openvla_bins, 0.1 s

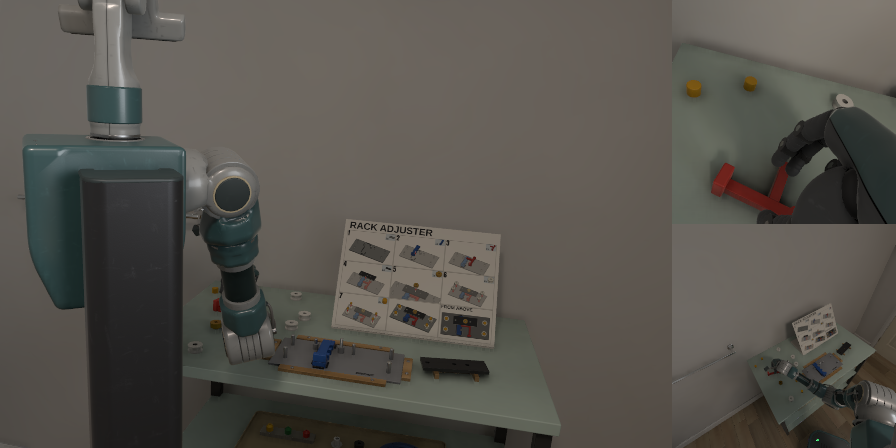R -282 184 1521, -29 88 36, 50 -18 85, 38, tips 15 20 124, 23 73 126, 6 73 125, -10 40 66, -21 40 59. Base. Camera 1478, 7 -97 -23

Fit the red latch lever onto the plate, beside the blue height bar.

127 129 129 128 128 128 101 128 128 128 128 128 128 128 128 128 128 128 128 128 128 128 128 128 128
